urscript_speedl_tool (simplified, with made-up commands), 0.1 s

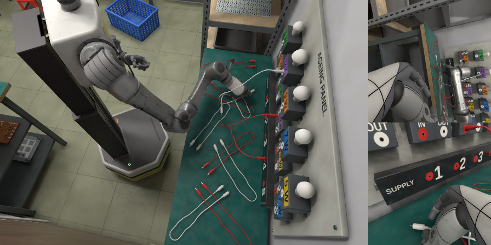R 320 1030 710, 58 74 34, 50 0 -86, 10, tips 17 32 122, 18 70 124, 7 47 80, -11 43 71. L -253 990 843, 47 -27 -84, -84 -44 -33, 11, tips 16 -31 123, 18 -70 124, 7 -47 80, -11 -44 71. Base. Camera 1868, -2 90 45, 100 2 0

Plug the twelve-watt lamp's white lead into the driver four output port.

right: speedl(in_tool([0.018, 0.035, 0.094, 0.10, 0.00, -0.11]), a=5)
right: rq_move(230)
right: set_thumb([0.000, 0.000, 0.000])
right: set_index([0.000, 0.000, 0.000])
right: set_middle([0.000, 0.000, 0.000])
right: set_ring([0.000, 0.000, 0.000])
left: speedl(in_tool([0.000, 0.000, 0.000, 0.00, 0.00, 0.00]), a=5)
left: rq_move(228)
left: set_thumb([0.000, 0.000, 0.000])
left: set_index([0.000, 0.000, 0.000])
left: set_middle([0.000, 0.000, 0.000])
left: set_ring([0.000, 0.000, 0.000])
set_base([0.000, 0.000, 0.00])
